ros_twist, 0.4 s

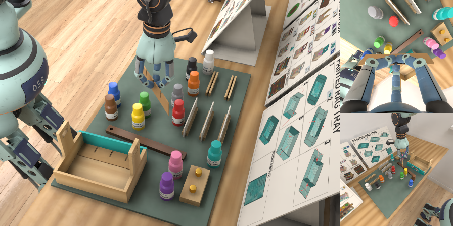R 468 -88 198, -3 0 -100, 15 -99 0, 2, tips 0 -9 145, 7 3 145, -10 5 146. Base. Camera 676 -772 821, -17 68 -72, 97 26 2

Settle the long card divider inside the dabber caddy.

twist: {linear: {x: 0.106, y: 0.209, z: 0.001}, angular: {x: 0.04, y: 0.03, z: -0.46}}
gripper: {position: 0.000}
thumb: {thumb_x: 0.000, thumb_y: 0.000, thumb_z: 0.000}
index: {index_x: 0.000, index_y: 0.000, index_z: 0.000}
middle: {middle_x: 0.000, middle_y: 0.000, middle_z: 0.000}
cmd_vel: {linear: {x: 0.000, y: 0.000}, angular: {z: 0.000}}
